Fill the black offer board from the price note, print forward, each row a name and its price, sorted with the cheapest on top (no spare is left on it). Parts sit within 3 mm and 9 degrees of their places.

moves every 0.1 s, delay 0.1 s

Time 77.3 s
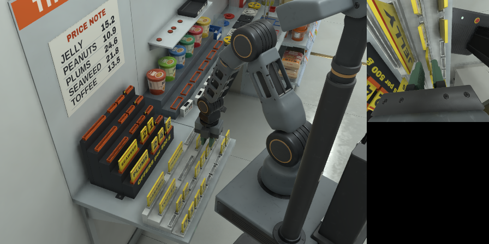C541 R521754508500600500592500460020e546628481

R500511500
R500506500
hold
hold
R500499500500501500487
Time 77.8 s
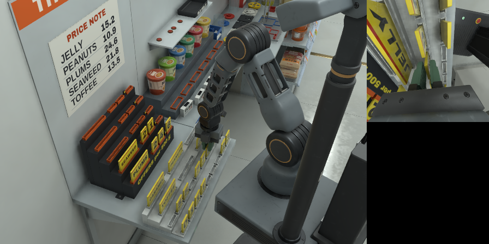C541 R521759508500600500592500460013e543631485

hold
hold
hold
R500498500
R500488500
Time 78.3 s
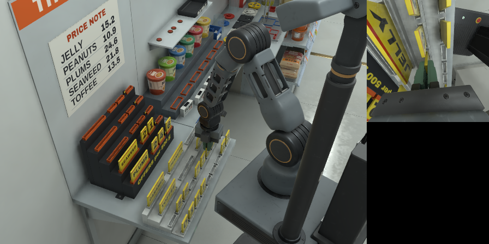C541 R521759508500600500591500459005e543631484

R499477500
R496468502
R491462505
R482459510
R474460514
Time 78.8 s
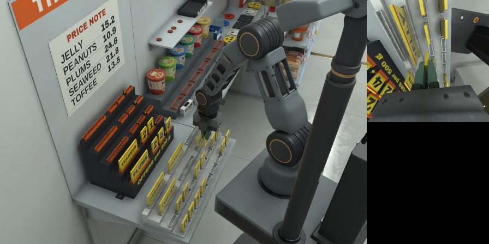C541 R518743510500600500591500459005e550623477

R467467519
R462475523
R458484525
R456490526501499500500
R455495526
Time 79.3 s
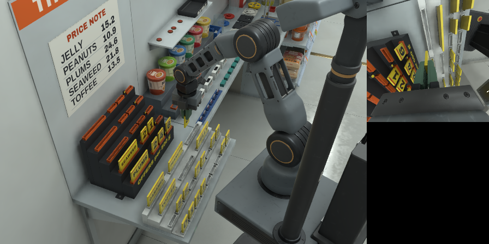C541 R498728521500600500592500460005e547624475

R455499527
R458504526
R463509522
R473512516
R483513510
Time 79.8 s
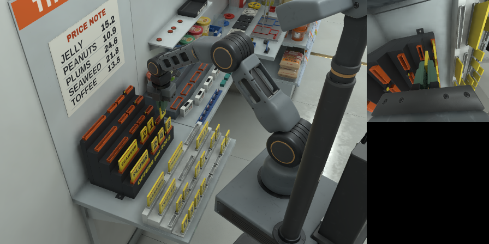C541 R475730533501600500592499460005e533638485

R492508505
hold
hold
R501500500
hold
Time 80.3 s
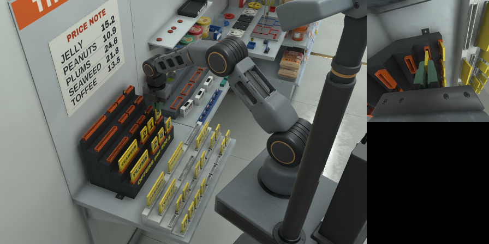C541 R472733535500600501592500460005e530643487

R500502500
R501505500
R500506500
R500506500
R500505500
R500506500
